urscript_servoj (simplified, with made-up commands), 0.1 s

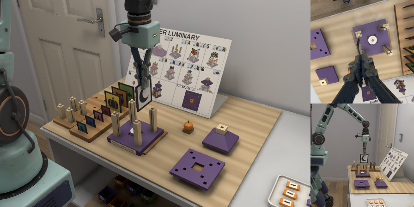R joints -21 17 -27 111 10 54 -12, 461 -21 1040, 0 0 -100, -2 100 0, 1. Torso joints 389. Base. Camera -156 -507 1447, 69 50 -53, 57 -82 -3
servoj([-0.3632, 0.3036, -0.4796, 1.9370, 0.1676, 0.9389, -0.2124])
rq_move(253)
set_torso([0.389])
set_base([0.000, 0.000, 0.0000])

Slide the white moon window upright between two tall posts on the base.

servoj([-0.3561, 0.3221, -0.4714, 1.9642, 0.1809, 0.8947, -0.2232])
rq_move(255)
set_base([0.000, 0.000, -0.0001])
